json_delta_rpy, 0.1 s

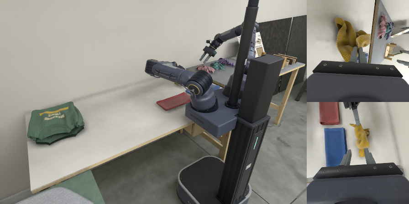R 547 -317 1041, 16 60 -79, 99 -5 16, 40. L 583 -129 926, 25 -73 -64, -3 -66 75, 5. Base. Camera -626 918 1589, 74 -45 -50, -53 -85 -3

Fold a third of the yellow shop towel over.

{"right": {"position": {"x": -0.2, "y": -2.1, "z": 3.5}, "rotation": {"roll": 1.4, "pitch": -0.3, "yaw": 0.2}}, "left": {"position": {"x": 1.5, "y": 0.8, "z": 9.1}, "rotation": {"roll": 1.2, "pitch": -1.9, "yaw": -1.8}, "grip": 0.03}}
